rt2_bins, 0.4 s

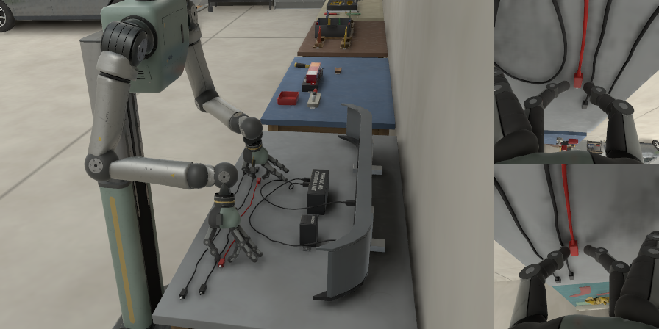R 374 -403 25, 2 -34 -94, 100 0 2, 20, tips 0 -19 144, 23 101 131, 0 19 147, -23 95 135. L 370 111 32, 1 34 -94, -100 -1 -1, 20, tips 0 20 145, 23 -103 129, 0 -18 147, -23 -103 129. Base. Camera 754 -1608 896, -22 88 -42, 97 22 -4

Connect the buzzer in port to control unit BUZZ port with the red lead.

0 129 128 123 128 128 128 212 128 127 129 128 128 128 128 128 128 128 128 128 128 128 119 129 128 128 214 128 128 128 128 128 128 128 128 128 128 128 128 128 128 128
